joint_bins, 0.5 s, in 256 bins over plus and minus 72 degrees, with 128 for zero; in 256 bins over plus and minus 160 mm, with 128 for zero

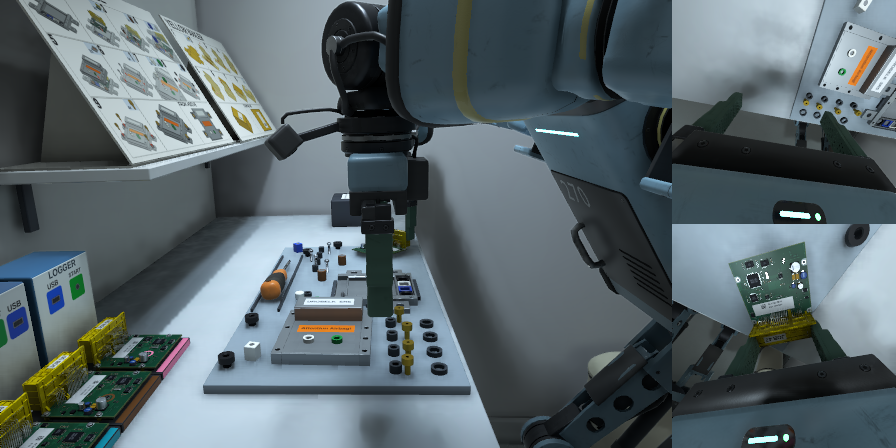R joints 142 55 -119 129 -87 75 24, 404 -244 52, 0 -1 -100, 71 -70 1, 68. L joints 140 65 -99 116 102 -95 50, 447 326 152, 0 0 -100, 0 -100 0, 110. Torso joints 366. Base. Camera 451 759 308, 8 -97 -23, -100 -7 -4

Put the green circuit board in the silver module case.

131 114 138 119 141 132 90 135 128 128 128 128 128 128 128 255 127 128 128 128
